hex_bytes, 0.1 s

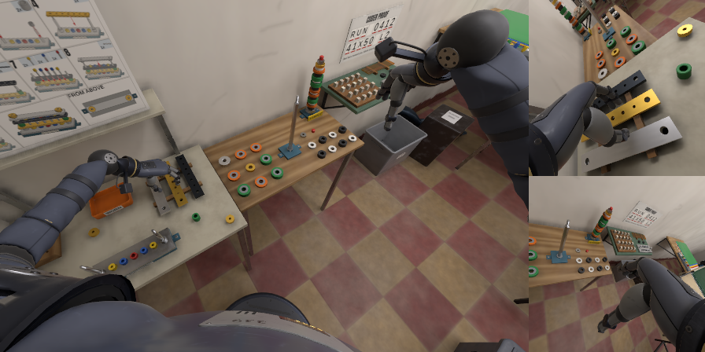R 294 332 432, 0 100 0, 18 0 98, 96, tips 15 -12 123, 21 106 124, 4 106 125, -13 107 122, -28 104 102. L -356 664 424, 0 100 0, -81 0 -58, 47, tips 15 -16 124, 24 -78 126, 6 -77 125, -10 -40 66, -21 -39 60. Base. Camera 1521, 0 82 58, 100 0 0

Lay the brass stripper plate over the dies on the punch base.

80080080080080080000080080080080080080080080080080080080080080080077F7C884880A801820836800800800800800800800800800800800800800800800800800800
